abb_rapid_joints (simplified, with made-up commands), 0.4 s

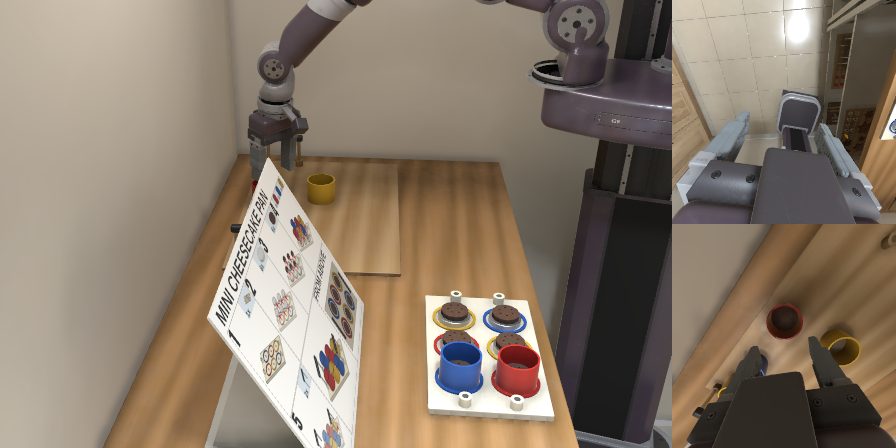R joints 81 64 13 59 -6 38 39, 134 -720 957, -5 -9 -99, -91 42 0, 68. L joints 4 27 14 105 0 34 -4, 441 211 1093, 0 0 -100, 0 -100 0, 94. Torso joints 862. Base. Camera 1437 -150 1594, -84 -28 -47, -32 95 0
T_ROB_R: MoveAbsJ [80.7,64.3,13.4,59.3,-5.7,38.4,38.5], v10, fine, tool0;
T_ROB_R: g_MoveTo 67.7;
T_ROB_L: MoveAbsJ [3.7,27.0,14.4,105.0,0.0,33.7,-3.7], v10, fine, tool0;
T_ROB_L: g_MoveTo 94.0;
Set_torso [862.2];
Set_base [0.0,0.0,0.0];

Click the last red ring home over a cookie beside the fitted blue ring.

T_ROB_R: MoveAbsJ [82.8,72.2,9.6,50.6,-5.9,42.1,37.9], v100, fine, tool0;
T_ROB_L: MoveAbsJ [3.7,27.0,14.4,105.0,0.0,33.6,-3.7], v10, fine, tool0;
Set_base [-0.1,0.1,0.0];
